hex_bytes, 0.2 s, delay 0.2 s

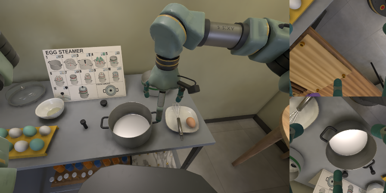R 58 327 301, 0 100 -1, -95 -1 -31, 114, tips 0 -66 147, 56 32 147, -56 32 147. L -574 353 98, 0 100 0, 100 0 -7, 142, tips 0 82 147, 71 -41 147, -71 -41 147. Base. Head 4 44. Camera 566, 0 70 72, 100 0 0

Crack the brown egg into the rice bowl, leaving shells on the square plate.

88561093980580154765480083F8037BE7D98028427D98027FD7F9804800800800000800800800800800800800800800800800800800800
